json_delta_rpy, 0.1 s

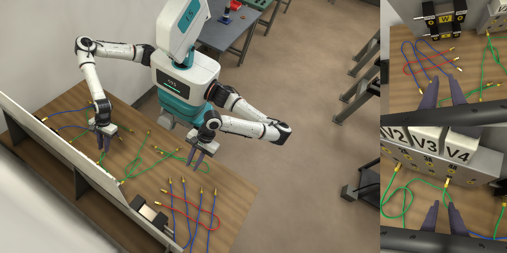R 534 -141 109, 32 5 -94, 17 -99 0, 26. L 400 302 239, 36 0 -93, 0 -100 0, 26. Base. Camera 767 444 1095, -51 -26 -82, -56 83 9

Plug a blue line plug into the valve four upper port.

{"right": {"position": {"x": -15.6, "y": -6.3, "z": -0.7}, "rotation": {"roll": 0.1, "pitch": 0.1, "yaw": 7.5}}}
